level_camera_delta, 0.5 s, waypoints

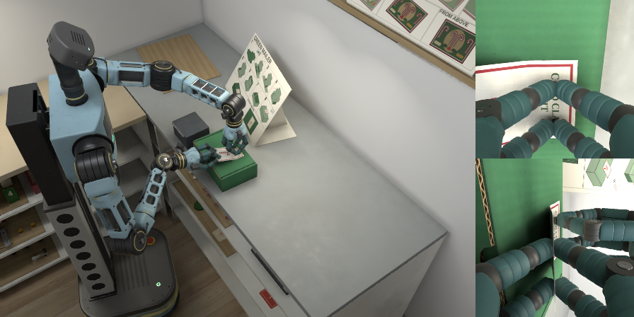R -114 1290 1219, 83 31 47, 27 -95 15, 0, tips 19 -7 130, 19 5 131, -19 6 131, -19 -6 131. L -38 1302 1262, 0 100 -1, 87 0 49, 0, tips 19 7 130, 19 -6 130, -19 -7 130, -19 5 130. Base. Camera 1394, -2 73 68, 100 2 0

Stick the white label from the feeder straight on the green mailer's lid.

R500500500500500500500t500497500i500503500m500503500r500497500 L501503501500500500500t500499499i500503498m500503498r500496499 B500500500
